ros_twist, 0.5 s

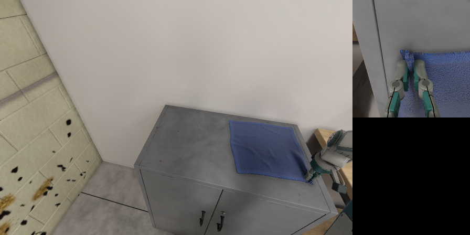R 468 -231 35, 0 1 -100, -10 99 1, 4. Base. Camera 23 177 612, 73 21 -65, 28 -96 0

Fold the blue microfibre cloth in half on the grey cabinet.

twist: {linear: {x: -0.007, y: 0.062, z: 0.165}, angular: {x: -0.01, y: 0.00, z: 0.00}}
gripper: {position: 0.000}
cmd_vel: {linear: {x: 0.000, y: 0.000}, angular: {z: 0.000}}
